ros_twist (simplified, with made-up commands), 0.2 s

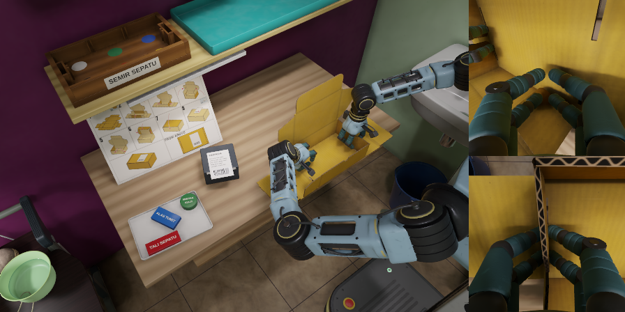R 497 -104 776, 0 0 -100, -1 100 0, 0, tips 17 -7 130, 19 6 130, -19 6 130, -19 -7 130. L 532 80 785, 13 -66 -74, 4 75 -66, 3, tips 18 9 131, 19 -10 131, -19 -13 132, -19 10 131. Base. Camera -1 688 1786, 54 -32 -78, -56 -82 -5

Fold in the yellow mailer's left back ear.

right_twist: {linear: {x: 0.000, y: 0.000, z: 0.000}, angular: {x: 0.00, y: 0.00, z: 0.00}}
right_gripper: {position: 0.000}
right_thumb: {thumb_x: 0.000, thumb_y: 0.000, thumb_z: 0.000}
right_index: {index_x: 0.000, index_y: 0.000, index_z: 0.000}
right_middle: {middle_x: 0.000, middle_y: 0.000, middle_z: 0.000}
right_ring: {ring_x: 0.000, ring_y: 0.000, ring_z: 0.000}
left_twist: {linear: {x: -0.001, y: 0.007, z: -0.002}, angular: {x: 0.00, y: 0.00, z: 0.00}}
left_gripper: {position: 0.003}
left_thumb: {thumb_x: 0.000, thumb_y: 0.000, thumb_z: 0.000}
left_index: {index_x: 0.000, index_y: 0.000, index_z: 0.000}
left_middle: {middle_x: 0.000, middle_y: 0.007, middle_z: -0.002}
left_ring: {ring_x: 0.000, ring_y: 0.000, ring_z: 0.000}
cmd_vel: {linear: {x: 0.000, y: 0.000}, angular: {z: 0.00}}
